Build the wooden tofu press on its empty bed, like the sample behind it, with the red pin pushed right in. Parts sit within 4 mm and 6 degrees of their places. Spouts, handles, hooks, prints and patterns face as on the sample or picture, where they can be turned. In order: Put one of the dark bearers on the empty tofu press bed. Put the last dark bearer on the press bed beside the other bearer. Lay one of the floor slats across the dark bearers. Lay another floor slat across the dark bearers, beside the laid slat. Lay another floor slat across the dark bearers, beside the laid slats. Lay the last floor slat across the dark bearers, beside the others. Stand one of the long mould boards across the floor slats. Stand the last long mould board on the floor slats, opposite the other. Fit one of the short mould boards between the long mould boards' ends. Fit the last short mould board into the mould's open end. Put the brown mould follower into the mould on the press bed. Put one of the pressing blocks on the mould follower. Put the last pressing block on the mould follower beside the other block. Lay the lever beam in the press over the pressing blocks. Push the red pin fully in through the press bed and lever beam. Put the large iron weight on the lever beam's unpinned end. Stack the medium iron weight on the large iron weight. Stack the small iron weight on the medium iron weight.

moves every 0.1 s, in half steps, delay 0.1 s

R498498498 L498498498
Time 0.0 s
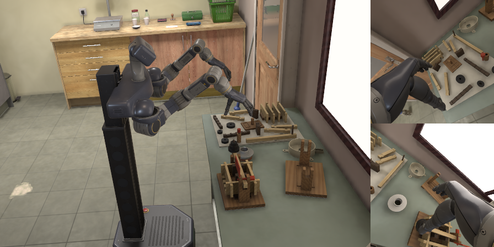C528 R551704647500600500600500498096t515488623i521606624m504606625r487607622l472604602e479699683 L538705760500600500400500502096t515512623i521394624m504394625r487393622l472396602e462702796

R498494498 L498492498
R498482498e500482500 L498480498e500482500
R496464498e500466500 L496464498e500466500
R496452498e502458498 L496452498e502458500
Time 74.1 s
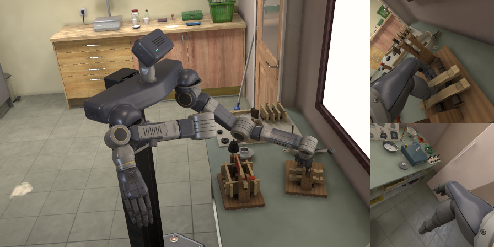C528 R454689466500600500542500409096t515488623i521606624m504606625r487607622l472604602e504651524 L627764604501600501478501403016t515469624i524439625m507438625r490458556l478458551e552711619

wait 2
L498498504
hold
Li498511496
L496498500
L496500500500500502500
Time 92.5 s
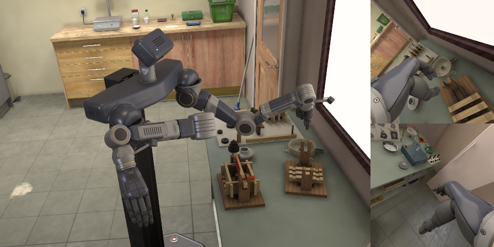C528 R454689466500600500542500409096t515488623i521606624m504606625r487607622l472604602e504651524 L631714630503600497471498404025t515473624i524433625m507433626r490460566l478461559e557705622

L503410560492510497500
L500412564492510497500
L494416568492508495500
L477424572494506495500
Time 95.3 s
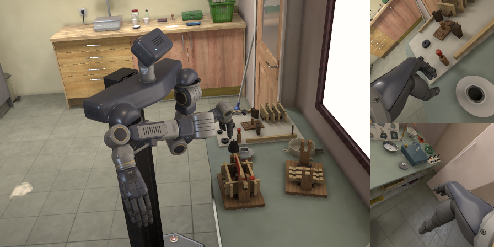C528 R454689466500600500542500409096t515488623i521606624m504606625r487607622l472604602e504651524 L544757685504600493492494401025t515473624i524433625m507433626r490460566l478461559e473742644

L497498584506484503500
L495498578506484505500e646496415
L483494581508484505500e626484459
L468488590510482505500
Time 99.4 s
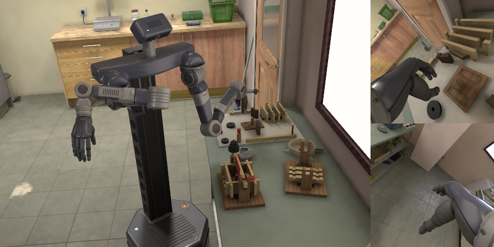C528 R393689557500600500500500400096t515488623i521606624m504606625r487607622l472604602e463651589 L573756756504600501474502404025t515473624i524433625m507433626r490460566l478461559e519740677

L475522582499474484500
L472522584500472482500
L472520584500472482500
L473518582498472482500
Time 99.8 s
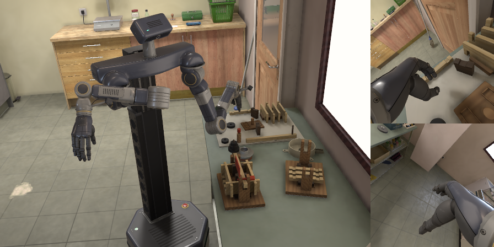C528 R393689557500600500500500400096t515488623i521606624m504606625r487607622l472604602e463651589 L569761774516599502493503400025t515473624i524433625m507433626r490460566l478461559e526739680

L475518578498474482500
L481526557499480486500
L487530531499488492500
L493520511500494496500
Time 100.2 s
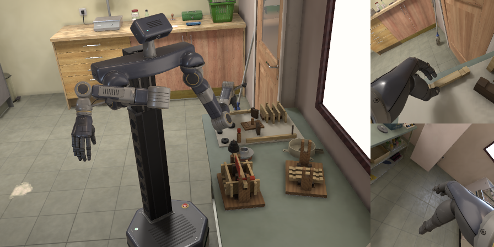C528 R393689557500600500500500400096t515488623i521606624m504606625r487607622l472604602e463651589 L565766788527596503511500401025t515473624i524433625m507433626r490460566l478461559e534736687

hold
L498500500500500500500
hold
hold
L500508502t500504500i499496500m499496500
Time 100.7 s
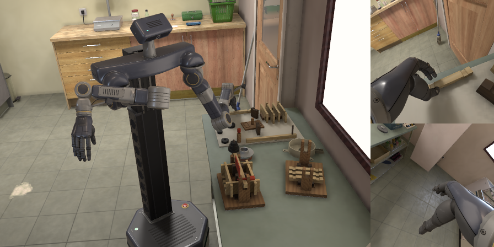C528 R393689557500600500500500400096t515488623i521606624m504606625r487607622l472604602e463651589 L564768789527596504512500401025t515473624i524433625m507433626r490460566l478461559e534736688

L500516502
L500522502m500497500
L498522502
L498520500
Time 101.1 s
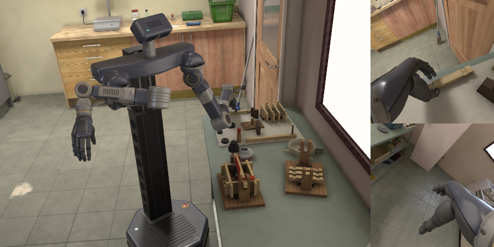C528 R393689557500600500500500400096t515488623i521606624m504606625r487607622l472604602e463651589 L565771789527596503512500401032t515477624i523430626m506429626r490460566l478461559e533736687

L498516500
hold
L500502502
hold
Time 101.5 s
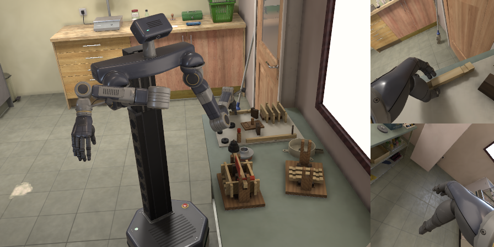C528 R393689557500600500500500400096t515488623i521606624m504606625r487607622l472604602e463651589 L565774789527596503512500401033t515477624i523430626m507429626r490460566l478461559e532737687

hold
Lt500495500i500505500m500505500
Lt500494500m500506500
Li500505500m500506500
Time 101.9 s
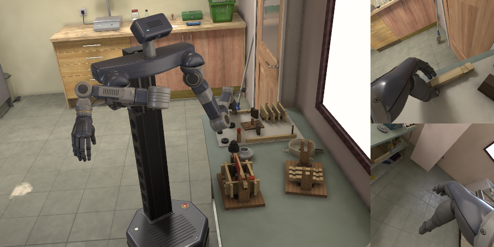C528 R393689557500600500500500400096t515488623i521606624m504606625r487607622l472604602e463651589 L565774789527596503512500401028t515475624i523432626m507432626r490460566l478461559e532737687

Lt500495500i500506500m500506500
Lt500496500i500505500m500506500
Lt500496500i500506500m500506500
Lt500496499i500502499m500503499
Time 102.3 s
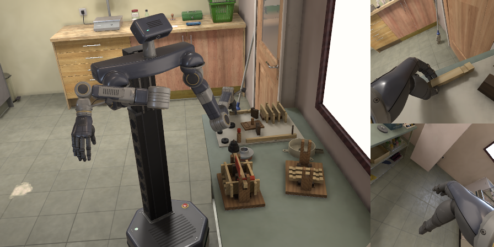C528 R393689557500600500500500400096t515488623i521606624m504606625r487607622l472604602e463651589 L565774789527596504512500401018t515471625i523438626m507438626r490460566l478461559e532737687

L498500500t501486496i499506498m499506497r500500498l501500498
Lt502477492i499510496m499510495r500500497
Lt502475491i498511496m499511494l501500497
L498498502t502475491i498513496m499512494r500500497
L498490502r500500497l501500498
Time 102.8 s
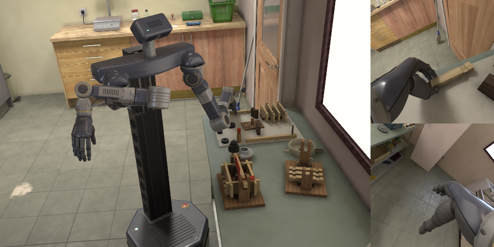C528 R393689557500600500500500400096t515488623i521606624m504606625r487607622l472604602e463651589 L565774789527596503512500401016t516469624i524439625m506439626r490460563l479461557e532737687

L498478500l500500498
L498462500r500500497l500500498
L498452502
L498468502m500512495r500499497l500499498
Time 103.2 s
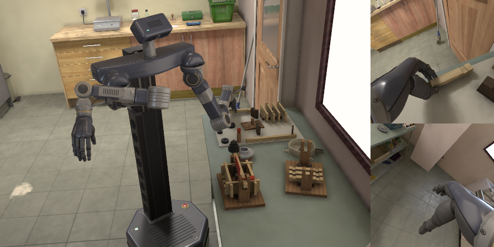C528 R393689557500600500500500400096t515488623i521606624m504606625r487607622l472604602e463651589 L565770789527596504512500401015t515469624i523439626m506439625r490460560l479460555e533736687

L498490502
hold
Lr500499498l500499498
L498498500
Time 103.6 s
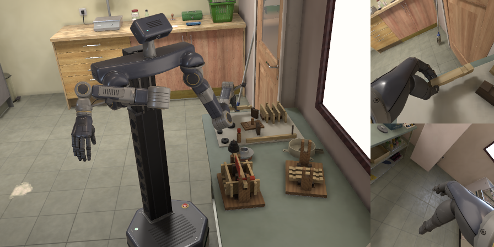C528 R393689557500600500500500400096t515488623i521606624m504606625r487607622l472604602e463651589 L565766789527596503512500401015t515469624i523439626m506439625r490459558l479460553e535736688

hold
Lr499498499e494504503
Le471516511
L498498502e454524520
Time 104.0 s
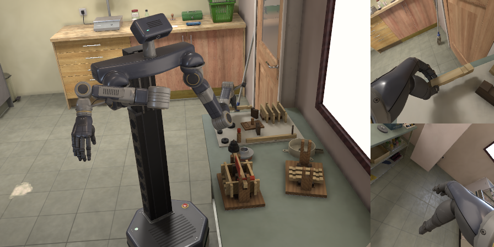C528 R393689557500600500500500400096t515488623i521606624m504606625r487607622l472604602e463651589 L565766789527596503512500401015t515469624i523439626m506439625r490458556l478459551e534736688

Le452522522
L498500502e454518522
Le458514520
Le464512519
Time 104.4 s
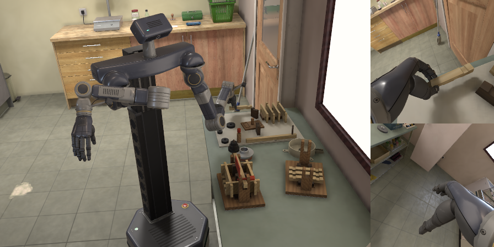C528 R393689557500600500500500400096t515488623i521606624m504606625r487607622l472604602e463651589 L565765790527596504512500401015t515469624i523439626m506439625r490457556l478459551e524741693

Le466510517
Le470508517
Le473506516
Le474504516
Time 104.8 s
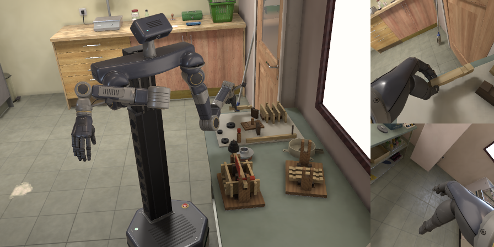C528 R393689557500600500500500400096t515488623i521606624m504606625r487607622l472604602e463651589 L565766789527596504512500401015t515469624i523439626m506439625r490457556l478459551e517743697

Le477504514
Le479502514
Le481502514
Le481502512
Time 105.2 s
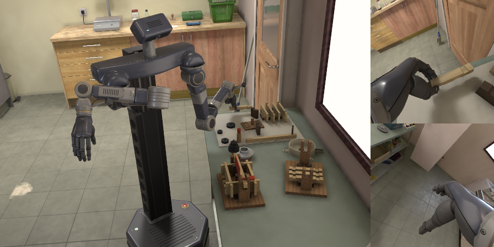C528 R393689557500600500500500400096t515488623i521606624m504606625r487607622l472604602e463651589 L565766790527596504512500401015t515469624i523439626m506439625r490457556l478459551e512744700

Le483502513
hold
hold
hold
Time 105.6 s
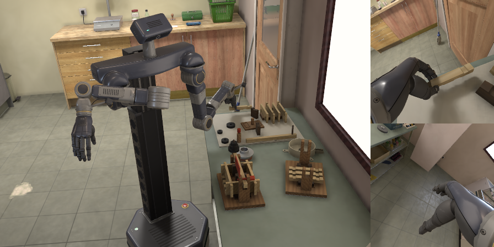C528 R393689557500600500500500400096t515488623i521606624m504606625r487607622l472604602e463651589 L565766790527596503512500401015t515469624i523439626m506439625r490457556l478459551e509744703

L505468486
L513438471e518498500
L525438448498504498500e519498486
L535454425499510494500e506500474
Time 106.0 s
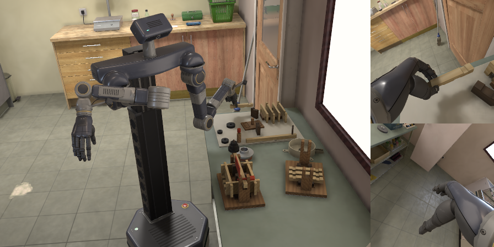C528 R393689557500600500500500400096t515488623i521606624m504606625r487607622l472604602e463651589 L566759786528596504512500401015t515469624i523439626m506439625r490457556l478459551e510744703

L540470413499514492500e486504473
L540480409497516492500e474506478
L540484407497516490500
L542486407497516490500
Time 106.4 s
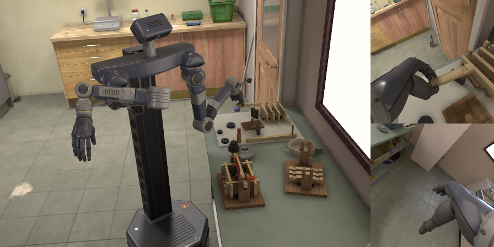C528 R393689557500600500500500400096t515488623i521606624m504606625r487607622l472604602e463651589 L575751767533595500503499400015t515469624i523439626m506439625r490457556l478459551e508744697

L542484407499516490500
L542482407499516490500
L542482409499516492500
L540480409499514492500
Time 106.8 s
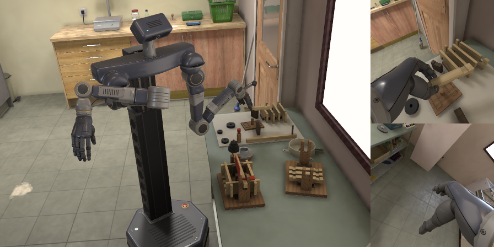C528 R393689557500600500500500400096t515488623i521606624m504606625r487607622l472604602e463651589 L585748746540592495491498400015t515469624i523439626m506439625r490457556l478459551e503745694

L540476409501512492500
L540476407501512494500
L542476407498512496500
L542476409498512496500
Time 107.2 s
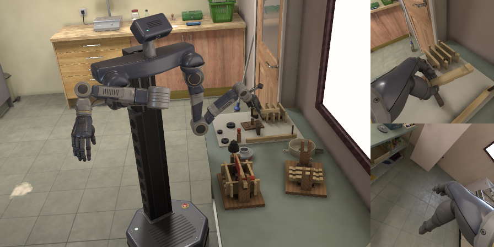C528 R393689557500600500500500400096t515488623i521606624m504606625r487607622l472604602e463651589 L594743725544590491481500402015t515469624i523439626m506439625r490457556l478459551e504745695

L540474409500510496500
L540474409500508496500e552492501
L540474407500506498500
L538476407500506500500
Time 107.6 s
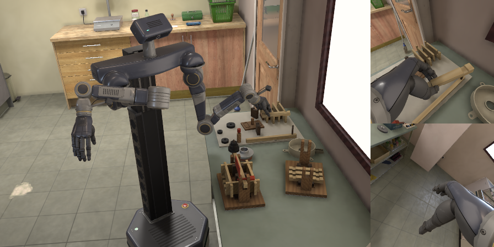C528 R393689557500600500500500400096t515488623i521606624m504606625r487607622l472604602e463651589 L603737703545588488473500404015t515469624i523439626m506439625r490457556l478459551e514744694

L537478405500506500500
L535478405500504502500
L531480404500502502500
L529484402500502502500
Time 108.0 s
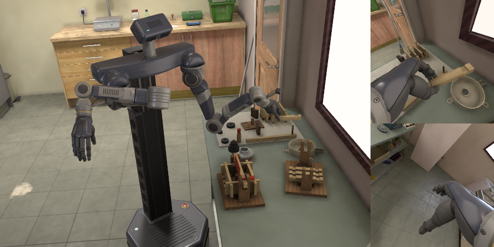C528 R393689557500600500500500400096t515488623i521606624m504606625r487607622l472604602e463651589 L612733682544589487470501405015t515469624i523439626m506439625r490457556l478459551e528739689

L527486400500502504500
L523488400501500506500e552458452
L519492399501498506500i498513495m499511496e547456448
L515498397499498506500e537454441
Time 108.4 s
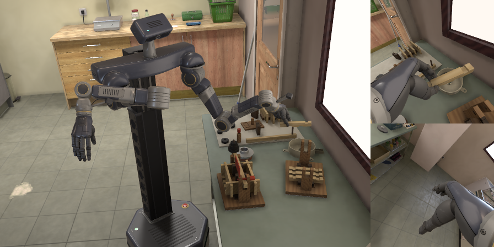C528 R393689557500600500500500400096t515488623i521606624m504606625r487607622l472604602e462651589 L618730659541590488470501405015t515469624i523439626m506439625r490457556l478459551e540731679

L511504397499498506500
L511510399501498506500
L509524402501496508500
L508542412499496508500
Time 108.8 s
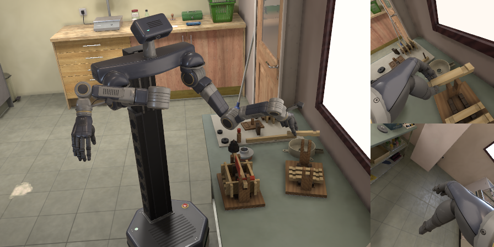C528 R393689557500600500500500400096t515488623i521606624m504606625r487607622l472604602e462651588 L621731636537592490472501404015t515469624i523439625m506439626r490457556l478459551e546721665

L505570446499496508500
L502592482501496508500
L500600500
L498594504
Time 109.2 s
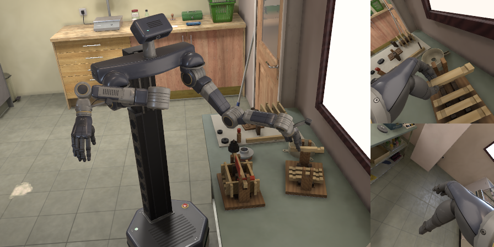C528 R393689557500600500500500400096t515488623i521606624m504606625r487607622l472604602e462651588 L622746623531595492476500403015t515469624i523439625m506439626r490457556l478459551e546714656

L498572504
L498548502
L498524502
hold
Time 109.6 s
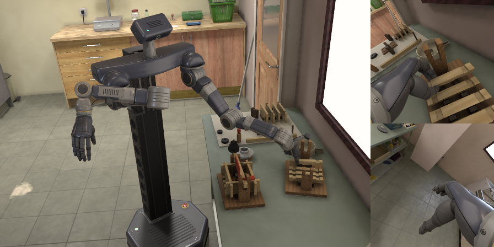C528 R393689557500600500500500400096t515488623i521606624m504606625r487607622l472604602e462651588 L622763623531595492476500403015t515469624i523439625m506439626r490457556l478459551e544716656

hold
hold
L498498502
L498500502
L498502504502500502500
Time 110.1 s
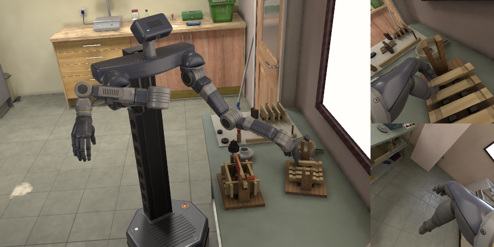C528 R393689557500600500500500400096t515488623i521606624m504606625r487607622l472604602e462651588 L622764623531595492476500403015t515469624i523439625m506439626r490457556l478459551e544717656

L497506506503498506500
L498508504
L498510502
L498508502
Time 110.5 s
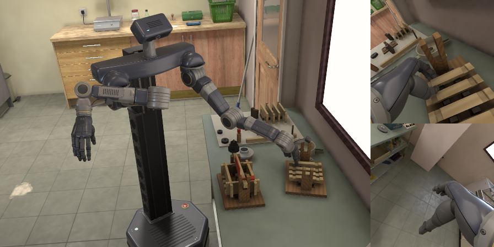C528 R393689557500600500500500400096t515488623i521606624m504606625r487607622l472604602e462651588 L621766624528596494476501403015t515469624i523439625m506439626r490457556l478459551e545715655

L498506502
L498504502
L498504502
hold
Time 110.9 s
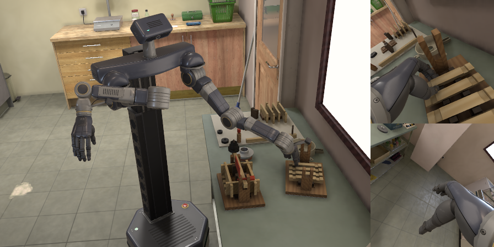C528 R393689557500600500500500400096t515488623i521606624m504606625r487607622l472604602e462651588 L621768624528596494477501403015t515469624i523439625m506439626r490457556l478459551e545715655

hold
hold
L498498504t501487496i499507498m500506497
Lt500501500i500501500m500501500
L497498506t500501500i500498500m500498500
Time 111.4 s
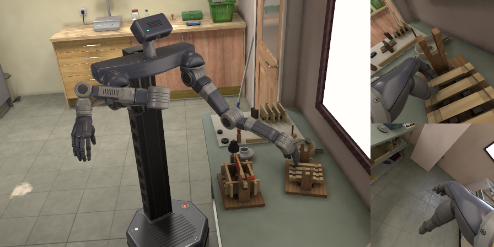C528 R393689557500600500500500400096t515488623i521606624m504606625r487607622l472604602e462651588 L621768624528596494476501403016t515470624i523439626m506439626r490457556l478459551e545715655

L499498506t500502500i500497500m500497500
Lt500503500i500496500m500496500
L499498506t500503500i500496500m500496500
L498490504t500503500
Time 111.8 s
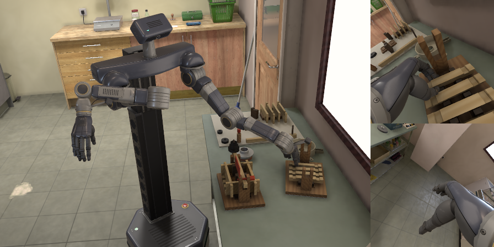C528 R393689557500600500500500400096t515488623i521606624m504606625r487607622l472604602e462651588 L622768624528596494476501403023t515473624i523435626m506435626r490457556l478459551e545715656

L495480508
L489472531502504500500
L479472558502508502500m500499500r500501501l500500501
L469478582502516504500t500498500r500502504l500500503
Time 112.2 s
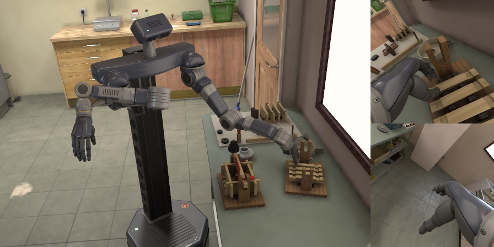C528 R393689557500600500500500400096t515488623i521606624m504606625r487607622l472604602e462651588 L620763629528596494474501403027t515475624i523433626m506433626r490457556l478459551e543719659

L465486597503522506500l500501503
L467490601503524508500m500500499r500501507l501502505e457556580
L471492602503524506500m500501499r500501505l501501503e457546574
L481492605505524507500r500500504l500500503
